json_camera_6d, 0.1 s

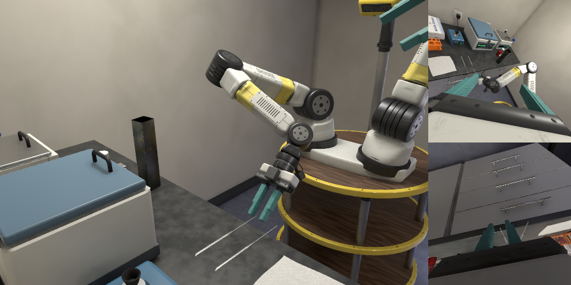R 125 205 960, -50 84 -19, 69 25 -68, 29. L 415 -256 767, -78 45 43, -3 -72 69, 110. Camera 556, -3 -93 -37
{"right": {"position": [0.125, 0.205, 0.960], "rotation": [0.527, 0.472, 0.707, 0.687, 0.252, -0.681], "gripper": 0.029}, "left": {"position": [0.415, -0.256, 0.767], "rotation": [-0.623, -0.531, -0.574, -0.027, -0.719, 0.694], "gripper": 0.110}}

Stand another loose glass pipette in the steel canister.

{"right": {"position": [0.125, 0.205, 0.960], "rotation": [0.526, 0.474, 0.706, 0.687, 0.251, -0.681], "gripper": 0.004}, "left": {"position": [0.415, -0.256, 0.767], "rotation": [-0.623, -0.532, -0.574, -0.026, -0.719, 0.695], "gripper": 0.110}}
